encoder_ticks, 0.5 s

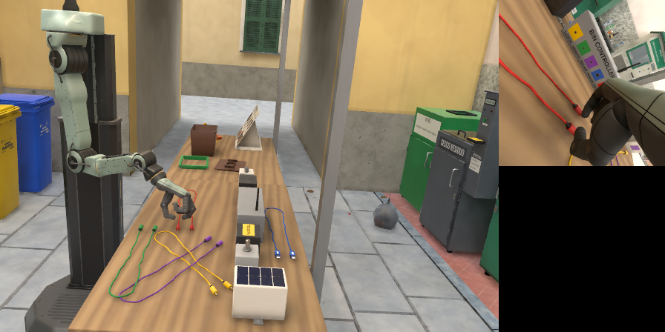R joints -62 1 106 5 -60 -40, 326 483 35, 40 9 -91, -7 100 7, 10, tips 22 36 129, 24 77 131, 8 52 90, -14 48 80. Torso joints 690. Base. Camera 1723 696 697, -96 3 -29, 1 100 7
1342,2062,3252,2099,1362,1597,10,22,36,129,24,77,131,8,52,90,-14,48,80,690,0,0,2048

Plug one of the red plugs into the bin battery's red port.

1336,2051,3203,2097,1423,1599,10,22,36,129,24,77,130,8,52,90,-14,48,79,690,0,0,2048
